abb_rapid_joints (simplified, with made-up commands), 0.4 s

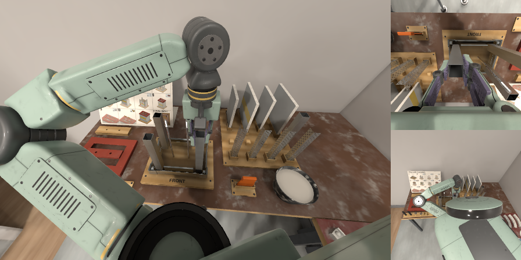R joints -48 109 52 130 50 104 108, 476 -115 219, 0 0 -100, 37 93 0, 27. Torso joints 611. Base. Head -17 47. Camera 232 -24 529, 65 -20 -73, -30 -95 0
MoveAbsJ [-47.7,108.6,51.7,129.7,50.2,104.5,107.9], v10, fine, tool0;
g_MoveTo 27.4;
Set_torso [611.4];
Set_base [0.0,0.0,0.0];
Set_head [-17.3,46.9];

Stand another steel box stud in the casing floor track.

MoveAbsJ [-48.0,106.6,54.2,132.7,52.9,102.6,107.2], v80, fine, tool0;
g_MoveTo 14.5;
Set_base [0.0,0.2,0.0];
